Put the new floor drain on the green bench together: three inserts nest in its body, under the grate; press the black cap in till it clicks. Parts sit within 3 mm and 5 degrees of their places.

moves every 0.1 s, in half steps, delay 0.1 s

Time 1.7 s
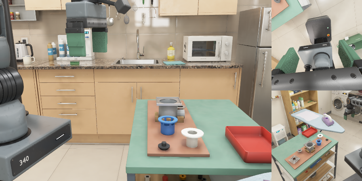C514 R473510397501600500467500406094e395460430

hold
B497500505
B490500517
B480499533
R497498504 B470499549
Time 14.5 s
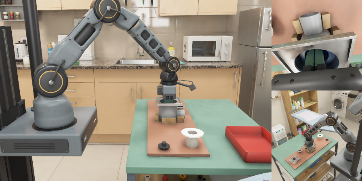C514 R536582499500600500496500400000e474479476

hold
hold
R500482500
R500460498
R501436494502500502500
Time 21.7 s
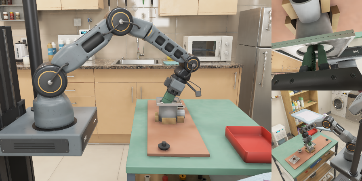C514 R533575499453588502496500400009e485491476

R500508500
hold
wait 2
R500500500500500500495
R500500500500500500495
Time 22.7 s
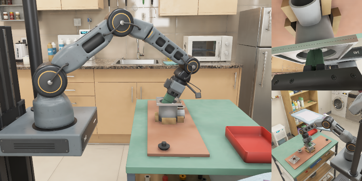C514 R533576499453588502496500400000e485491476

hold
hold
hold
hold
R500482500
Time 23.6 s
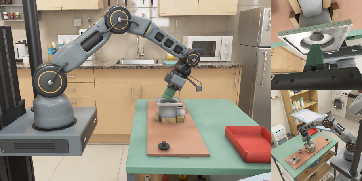C514 R534569500455589502498501400000e483489476

R537480548505478479500
R541494553505476479500
R541502553506474477500
R539510548506474475500
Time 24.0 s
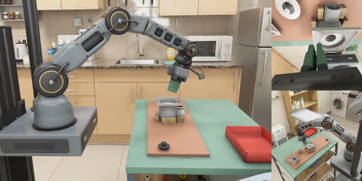C514 R542564511470595498516503401010e482490481

R538516546506474475500
R536526546506474477500
R532536543506476477500
R525546532505478479500
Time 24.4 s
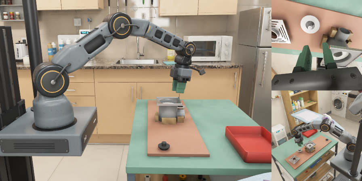C514 R549567520486599498534502406028e483494486

R517548521505482483500
R510540512504488488500
R503528505503494494500
hold
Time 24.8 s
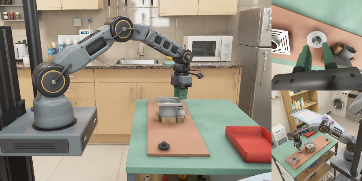C514 R553577526499600499546500411028e484497489

R500504498
hold
hold
R500514500
R500526500
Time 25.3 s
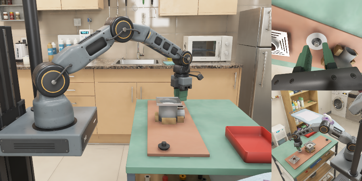C514 R554578526500600500547500412028e484497489

R500532500
R500528500500500500479
R500522500
R500514500
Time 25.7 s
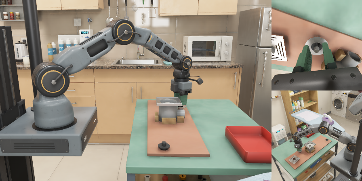C514 R554585526500600500547500412028e486500490

hold
hold
R500500500
hold
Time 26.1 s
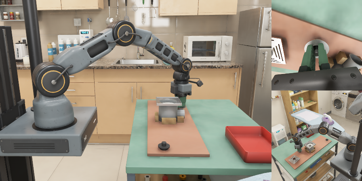C514 R554586526500600500547500412011e486501490

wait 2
R500482500
R500458500
R499428496500506500500
R494410489500512500500
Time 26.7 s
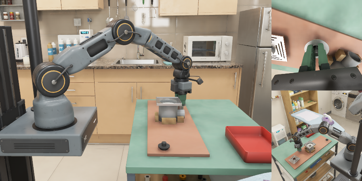C514 R554584526500600500547500412011e485499489

R482406473500522500500
R469414453500532500500
R457434437500536500500
R450456428498536500500
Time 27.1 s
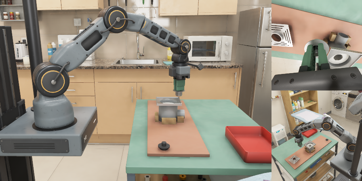C514 R551565522500600500535500406011e478486484

R447486421498536502500
R449510423500534502500
R462534444500526502500
R477546466500518500500
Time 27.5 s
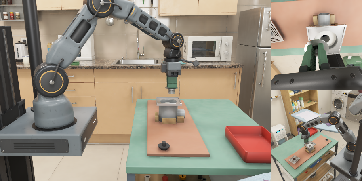C514 R539559504500600500506500400011e467474475

R490544484500510500500
R497530493500506500500
R500514500
hold
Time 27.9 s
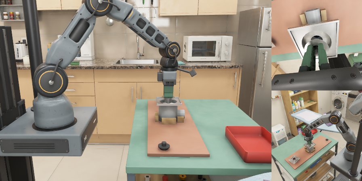C514 R536567499500600501497501400011e467474474

R500500500
hold
hold
R500510500
R500520500
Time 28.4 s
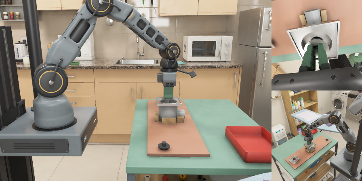C514 R536568499500600500496500400011e468474474

R500524498
R500522498
R500520500
R500516500
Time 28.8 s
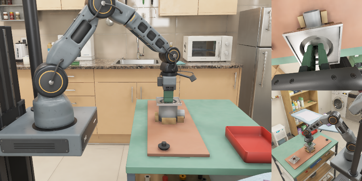C514 R536572499500600500496500400011e470476474

R500512500
R500508500
hold
hold
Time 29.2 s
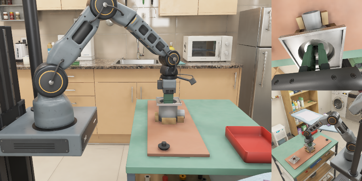C514 R536575499500600500496500400011e471477475

R500500500500500500511
hold
hold
hold
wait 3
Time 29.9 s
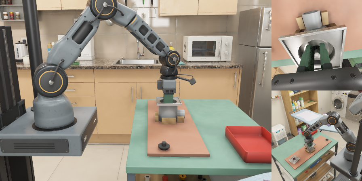C514 R536576499500600500496500400021e471477475

hold
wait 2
R500482500
R500464502
R501458518500498500500
